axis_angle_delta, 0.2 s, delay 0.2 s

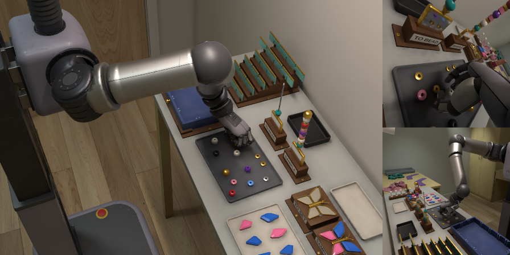R 466 -163 23, 0 0 -100, 50 -87 0, 12, tips 14 22 90, 15 56 91, 5 37 62, -8 34 55. Base. Camera -2 -937 1088, 26 61 -75, 92 -39 0

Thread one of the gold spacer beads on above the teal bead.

position: 0.1 0.0 -2.1; gripper: 1.2; thumb: 0.0 0.0 0.0; index: -0.1 0.0 0.0; middle: 0.0 0.0 0.0; ring: 0.0 0.0 0.0
base: 0.0 0.0 0.0
